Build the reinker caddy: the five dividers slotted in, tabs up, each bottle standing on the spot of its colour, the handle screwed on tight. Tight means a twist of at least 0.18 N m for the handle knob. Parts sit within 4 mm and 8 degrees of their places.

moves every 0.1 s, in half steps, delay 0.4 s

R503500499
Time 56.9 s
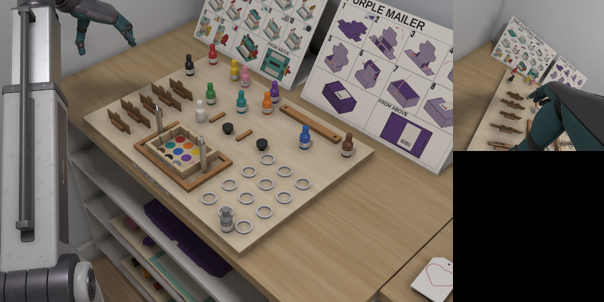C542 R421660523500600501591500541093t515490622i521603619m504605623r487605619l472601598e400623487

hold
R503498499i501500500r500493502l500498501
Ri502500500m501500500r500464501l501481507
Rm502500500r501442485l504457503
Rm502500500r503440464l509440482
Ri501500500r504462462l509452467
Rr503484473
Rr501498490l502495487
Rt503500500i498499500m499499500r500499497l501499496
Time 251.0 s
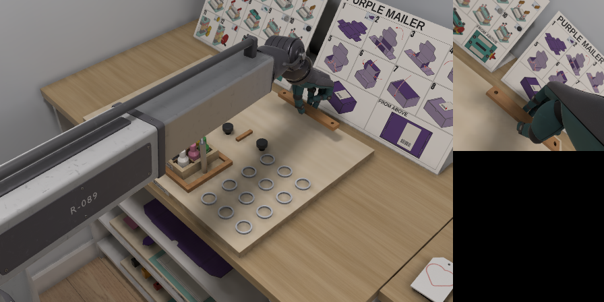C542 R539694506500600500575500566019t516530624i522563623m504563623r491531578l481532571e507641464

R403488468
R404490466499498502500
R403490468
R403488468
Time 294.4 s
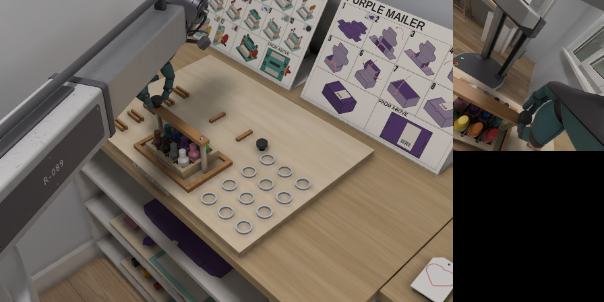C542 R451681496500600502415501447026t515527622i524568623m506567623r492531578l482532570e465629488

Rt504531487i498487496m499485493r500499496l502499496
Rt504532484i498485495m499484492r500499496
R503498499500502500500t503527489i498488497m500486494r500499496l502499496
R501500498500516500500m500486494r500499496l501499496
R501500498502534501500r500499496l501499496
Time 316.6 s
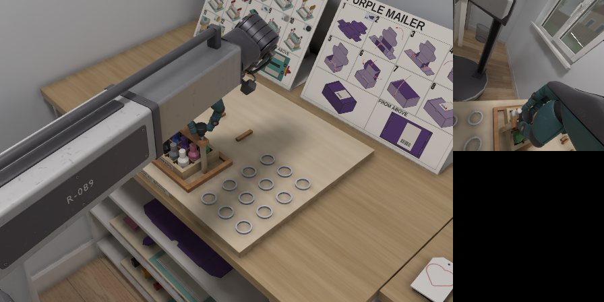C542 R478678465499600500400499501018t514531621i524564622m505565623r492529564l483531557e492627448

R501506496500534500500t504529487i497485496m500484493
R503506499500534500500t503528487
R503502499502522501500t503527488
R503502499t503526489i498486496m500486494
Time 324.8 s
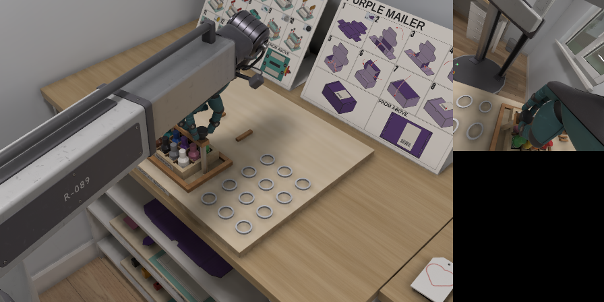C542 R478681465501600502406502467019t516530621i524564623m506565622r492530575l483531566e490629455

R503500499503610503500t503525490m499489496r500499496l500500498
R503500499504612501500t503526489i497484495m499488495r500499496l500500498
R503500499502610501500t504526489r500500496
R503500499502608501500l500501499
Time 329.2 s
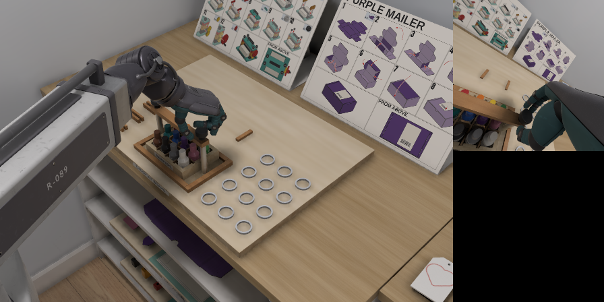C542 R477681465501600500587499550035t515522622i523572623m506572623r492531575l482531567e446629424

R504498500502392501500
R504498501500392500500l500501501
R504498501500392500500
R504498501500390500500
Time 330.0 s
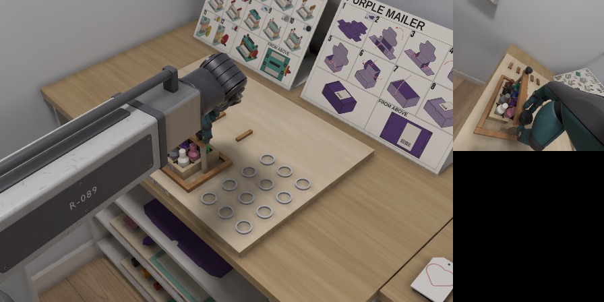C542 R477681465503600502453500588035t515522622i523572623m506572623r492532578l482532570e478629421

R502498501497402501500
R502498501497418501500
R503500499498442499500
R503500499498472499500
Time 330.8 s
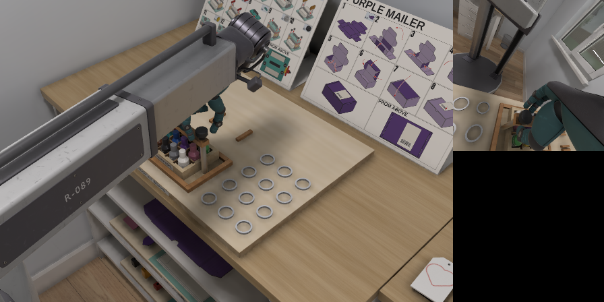C542 R478681465501600503405502470035t515522622i523572623m506572623r492532578l482532570e490629454

Ri501492500m500495500
Rt500504500i500497500m500496500
Rt500503500i500496500m500496500
Rt500501500i500497500m500501500
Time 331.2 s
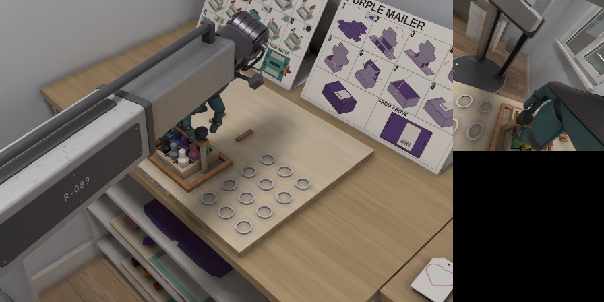C542 R478681465501600502405502467032t515524622i523571623m506570623r492532578l482532570e489629455

Rt501512497i499494499m500494498r500499498l501500499
Rt502524491i498488497m499487495r500499496l501499496
Rt503527489i498487496m499486494l502499496
Rt503527489i498485496m499485494r500499496l502499496
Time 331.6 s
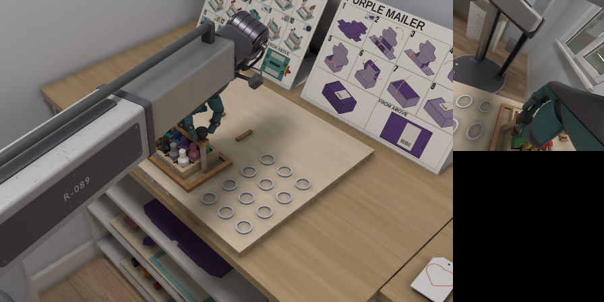C542 R477681465501600502405502467023t515527622i524566623m506566623r492532578l482532570e489629455

R503500499500508500500r500499496l502500496
R503500499500522500500r500499496l501499496
R503500499502548501500t503525490i498486497m500487495r500499496l501499496
R503500499501580503500r500499496l500499496
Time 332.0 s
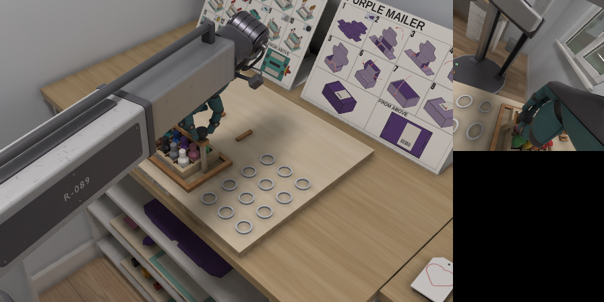C542 R478681465501600502405502467020t515530621i523564623m506564622r492531575l483531567e489629455

R503500499501604503500t502522491i498488496m500488495r500499496
R503502499501610503500i498488497r500499496l500500498
R503500499504610501500t502521492i498489497m500489496r500499496l501501498
R503500499504610501500t503521492r500500496
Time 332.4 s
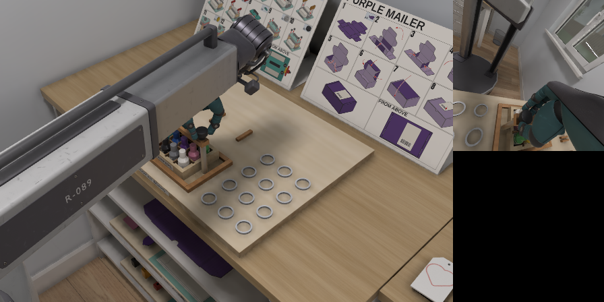C542 R478681465501600502400502492020t515530622i524564623m506564623r492530570l484530561e490629451

R503500499504610501500
R503500499502610501500r499500497
R501500498502608501500
R501500496502610501500
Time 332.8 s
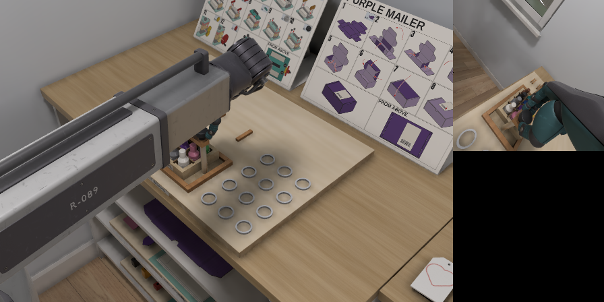C542 R478681465501600502424500565020t515530622i524564623m506564623r492528566l483531558e487629432

R501500498502610501500
R501500498503606499500
R501500498503606499500
R501500498502604501500
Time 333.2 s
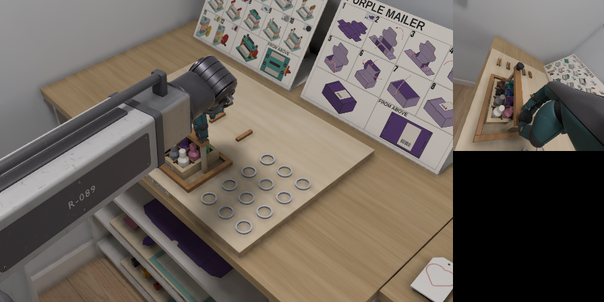C542 R477681465500600501493499600020t515530622i523565623m507564623r492529565l483531557e472629418

R503500499500604500500i498488497m499487495
R503500499500606500500
R503500499500608500500
R503500499499610502500
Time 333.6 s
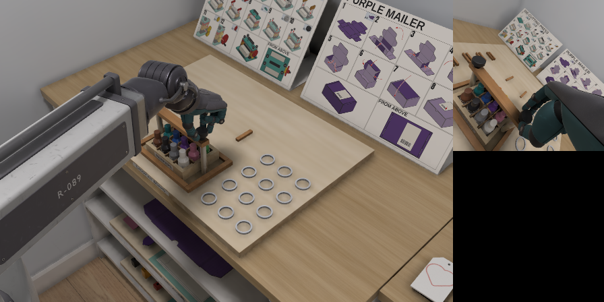C542 R477681465500600502565498576020t515530621i524565623m507565623r492528565l483531557e453629417

R503500499497612501500
R503500499497610501500
R503500499497610501500
R503500499499610504500
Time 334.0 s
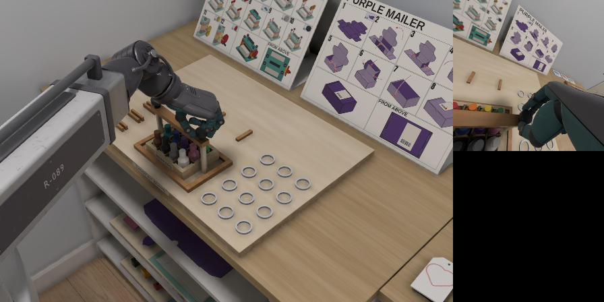C542 R477681465500600504600499509020t516530621i523565623m506564623r492528565l483531557e443629431

R503500499499602504500
R503500499499586504500
R503500499497564503500t501522491i499488497m499489495
R503498499497534501500
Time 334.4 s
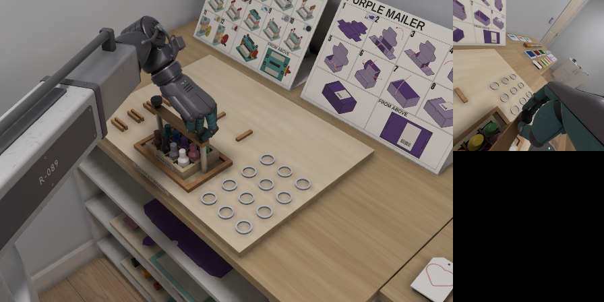C542 R477681465502600503576501435020t516529622i523565623m506564623r492528565l483531557e445629452

hold
Rt502524491m500488495
R503500499t503525490i498488497
R503500499499498502500t501515495i499493498m500493497r500500499l500500501
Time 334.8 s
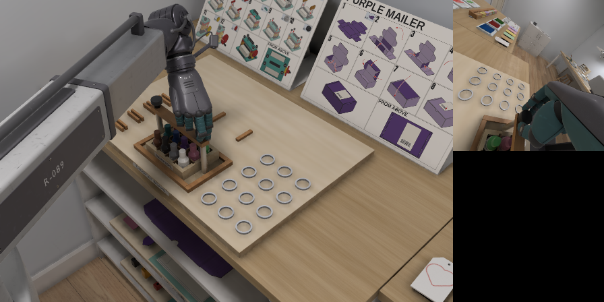C542 R477681465502600502529501404020t515529622i524564623m506563623r492528565l483531557e456629465

R503498499499494502500t500503500i500499500m500499500r500500499l500500501
R503498499500486500500t500499500i500501500m500501500r499500500l501500500
R503500499501470498500r499500500l501500500
R503500499501448498500t500500499i500501500m500501500r500500499
R503500499500422500500t500499500i500501500r500500499
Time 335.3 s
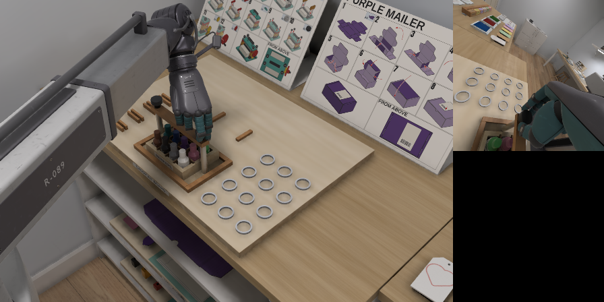C542 R477681465501600502528501404020t515529622i524564623m506563623r492528565l483531557e458629466

R501500498500402500500t500496500i500504500m499504500
R501500498499394497500t499495500i500506500m500508500r500501504l500501504
R503498499500392496500t500497500m500506500r500501506l500500505
R503498499501392496500t500499500m501503500l500501509
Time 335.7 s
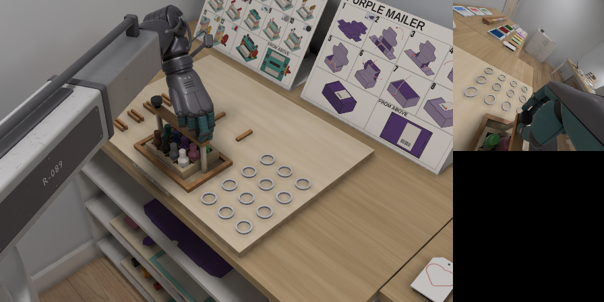C542 R478681465501600502548501412024t515527622i524565623m506565623r492528565l483531557e453629463

R501498498501390498500r500500506l500500505
R501500498501390498500r500500505l500500506
R503500499501394498500i499500500r500501503l500500505
R503500497503394499500r500501502
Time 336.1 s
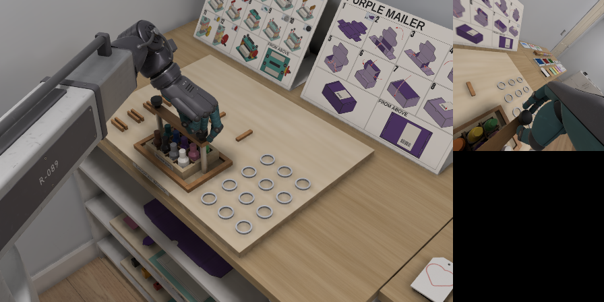C542 R478681466501600501595500467034t515523622i524571623m505572623r492529568l483531560e443629446

R503498497503394499500r499501502
R503498497503396499500r499501502l500501502
R504498500503398499500
R504498501500396500500l500501502
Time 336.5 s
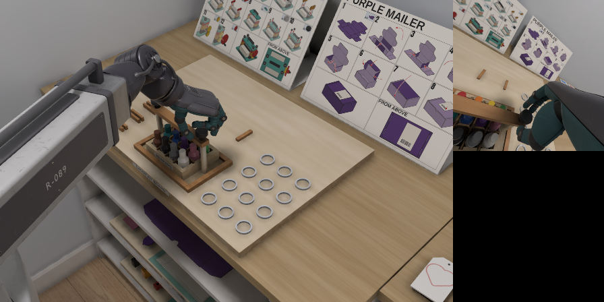C542 R477681466501600501589499545034t515523622i524572623m506572623r492530575l482531567e445629426

R504498501500392500500
R504498501502390501500
R504500500501390503500
R504500500499390502500
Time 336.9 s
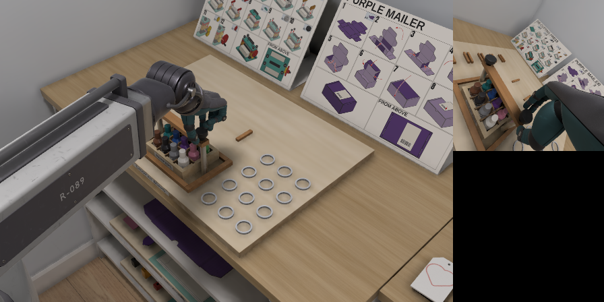C542 R477681465502600501535498594034t515523622i523572623m506572623r491531578l482532569e458629415

R504498501497392501500
R502498501497392501500
R502498501498390499500
R503498499498392499500
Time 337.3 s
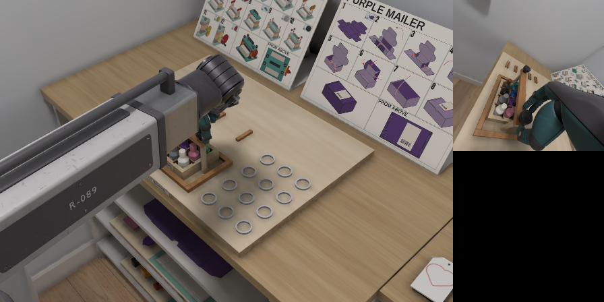C542 R477681465502600502458499591034t515523622i523572623m506572623r491531578l482532570e477629420

R503498499497396501500
R502498501496412500500
R502498501496432500500
R503498499497464501500
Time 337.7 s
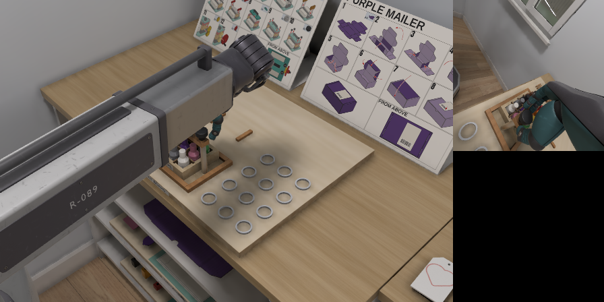C542 R477681465502600503406501534034t515523622i523572623m506572623r491531578l482532570e489629437

R503498499
hold
hold
Rt500502500i500497500m500497500
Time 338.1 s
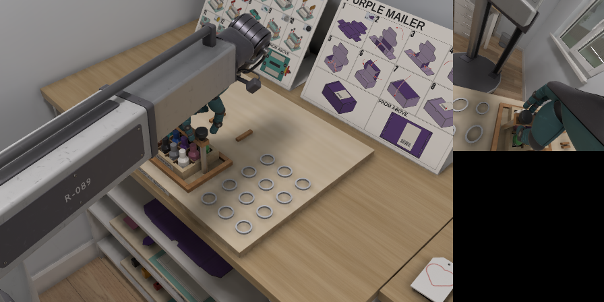C542 R477681465501600503404502472034t515523622i523572623m506572623r491531578l482532570e490629454

Rt500505500i500494500m500495500
Rm500495500
Rt500504500i500494500m500495500
Rt500504500m500495500
Rt500504500i500499500
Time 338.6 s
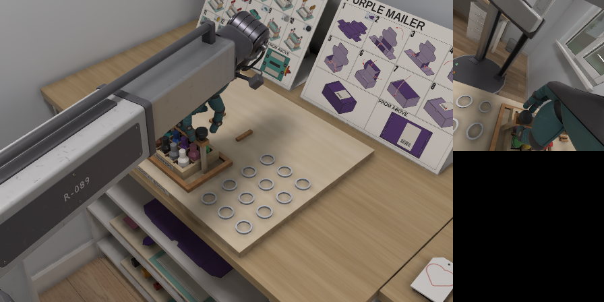C542 R478681465501600502406501467033t515523622i523571623m506572623r491531578l482532570e489629455

Rt501510497i499493499m500495498r500500498l501500500
Rt503524490i498486496m500488494r500499496l501500497
R503500499500504500500t504532485i498481494m499484492l502499496
R503500499500518500500t503528487i498483495m499486493r500499496l502499496
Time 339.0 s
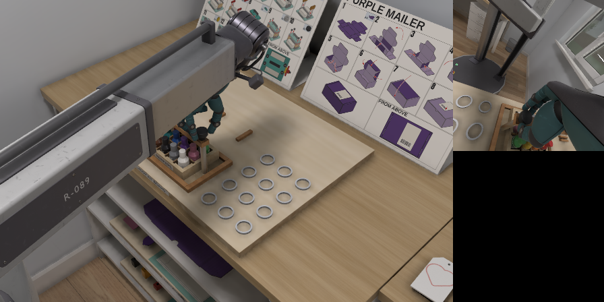C542 R477681465501600502406501467023t515527622i524566623m506566623r491531578l482532570e489629455

R503500499500540500500r500499496l502500496
R503500499502572501500t504527488i497484495m500487494r500499496l501499496
R503500499502598501500t504526489i497485496m500488495r500499496l501499496
R501500498503608503500t504524490r500499496l501499496
R503500499503610503500t504523490i497486496m499489495r500499496
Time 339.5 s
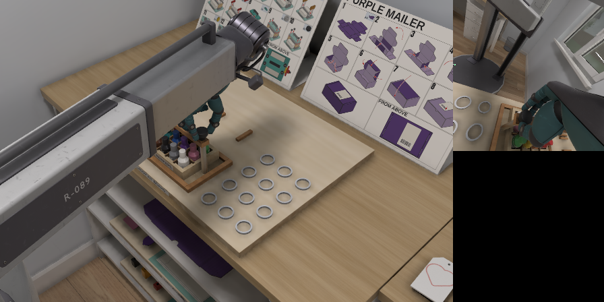C542 R478681466501600502404501472019t515530621i525564623m506564622r491530575l483531566e490629454

R503500499504608501500t504522492i498487497m499490496r500499496
R501500498502610501500t504521492r500499496l500501499
R501500498502612501500r500500496l500501499
R501500498502610501500t503519493i497489497m500491497r500500496l500501499
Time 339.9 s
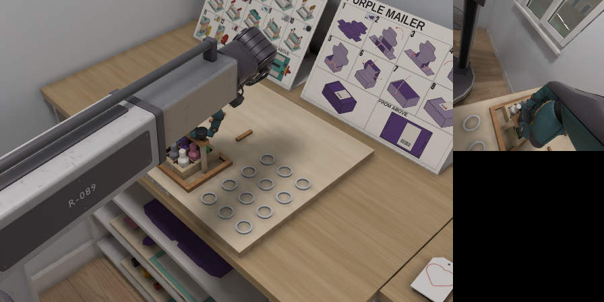C542 R478681466501600502406500534019t514530621i524564623m506564622r491529571l484530561e490629438

R501500496504608501500t504518493m500492497l500501499
R501500496504608501500t504517494r500500497
R501500498502606501500t504519493
R501500498501606498500t504524491i498484496m500488495r500501498
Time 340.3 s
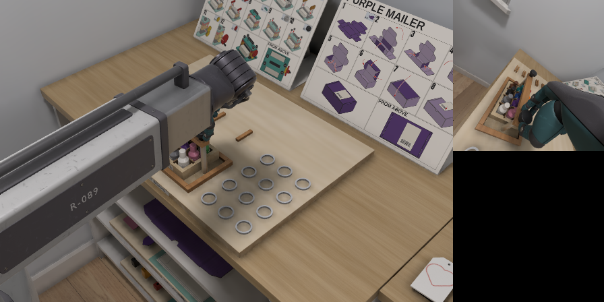C542 R477681466501600501459499591019t515529621i525563623m506564622r492528567l483530558e477629421

R501500498501604498500t504526489i498483495m500487494r500501498
R500500500500604500500i498482495m499486494
R502500501500606500500t503525489
R503500499500610500500i497483495m499487495
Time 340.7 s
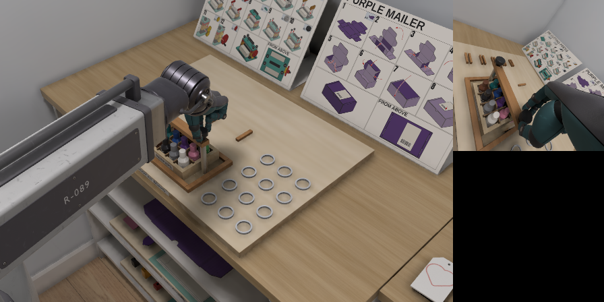C542 R477681465500600502535498594020t515530621i523565623m506564623r492528565l483531556e459629415

R503500499500610500500t504524490m500488495
R503500499499610502500
R503500499497612501500t504523491i498485496m500489496
R503500499497610501500t503522491m500490496
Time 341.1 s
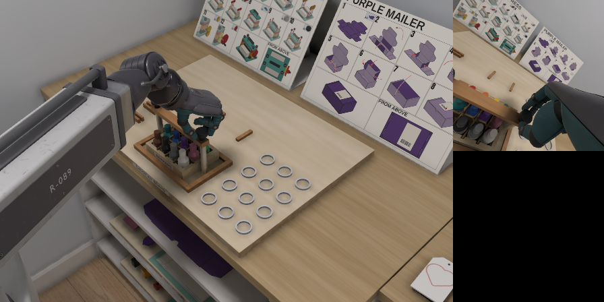C542 R477681465500600503590499543019t515530621i524564623m505564622r492529564l483531556e445629425

R503500499499610504500i498486496
R504500500499606504500t502521491m500491496
R504500500499594504500t503521492
R503498499499574504500t503522491
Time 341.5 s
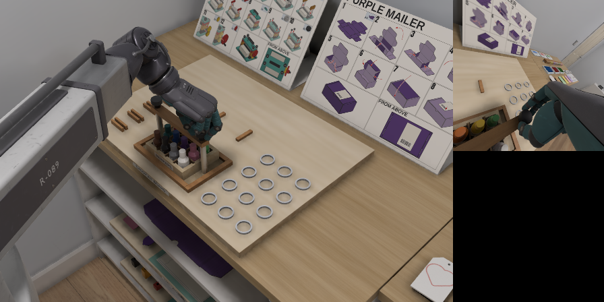C542 R477681465501600503594500466019t516530621i524564623m506563622r492529564l483531556e443629445

R502498501497544503500t505525490m500490496
R502498501497516501500t505526489i497486496
Ri497485496m500489496
hold
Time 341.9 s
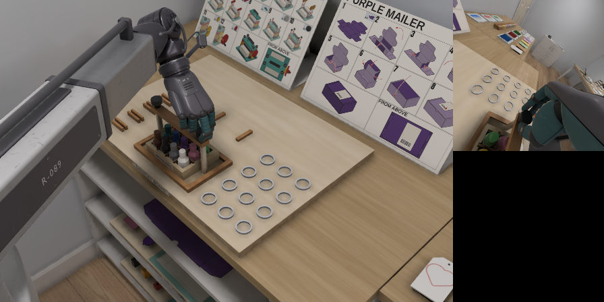C542 R478681465502600503546502411019t514529621i524563623m506563622r492529564l483531556e453629462

Rt503520493i498488497m499492497r500500499
R503500499500496500500t501507498i499496499m500497499
R503500499500490500500t500499500i500500499m500500499r499500500l499500500
R503500499500476500500i500501500m500501500r499500500l500500499
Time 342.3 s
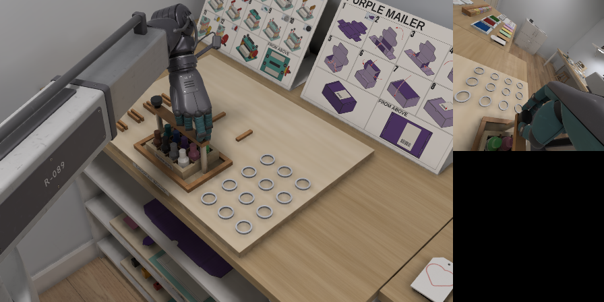C542 R477681466502600502528501404019t515529621i524564623m506564622r492529564l483531556e458629466

R503500499500456500500t500499500m500501500r500500499l501500500
R503500499500428500500i500501500m500501500r501500500l501500500
R503500499501406498500t499497500i500503500m500503500r500500501l500500501
R501498498499396497500t499495500i500506500m500506500r500500503l500500506
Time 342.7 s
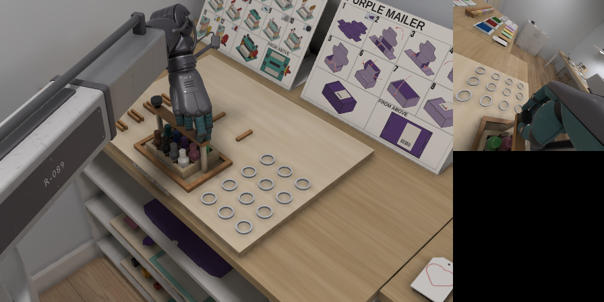C542 R477681465502600502531501405022t515528622i524565623m506564622r492529564l483531556e457629466

R501498498499392497500m500506500r499501507l500499507
R501498498501390498500t500498500r500501505l500499508
R503498497501392496500m500501500l500501506
R503500497501392496500r500501503l500501505
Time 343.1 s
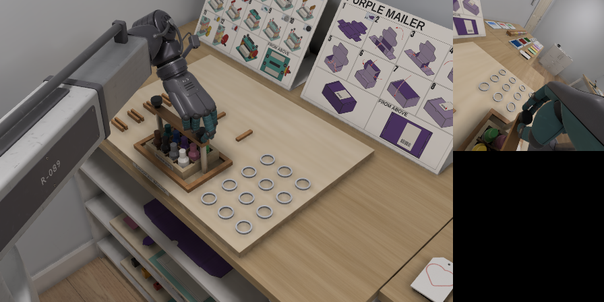C542 R478681466501600502572501430025t515526622i524567623m506567622r492529565l483531556e448629457

R503500499501392498500
R501500498501392498500r499501503
R503498499503392499500r499501503l500501502
R503498497503394499500l500501502
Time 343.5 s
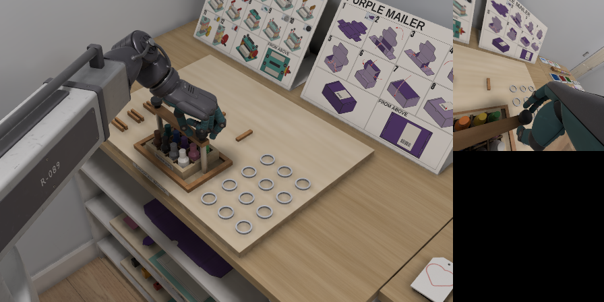C542 R477681466501600501600499502035t515523622i524572623m506572622r492530571l482530564e442629436

R505498498503394499500r500500502l500501502
R504500500500394500500r500500502l500501502
R504500501500394500500
R504498501502392501500
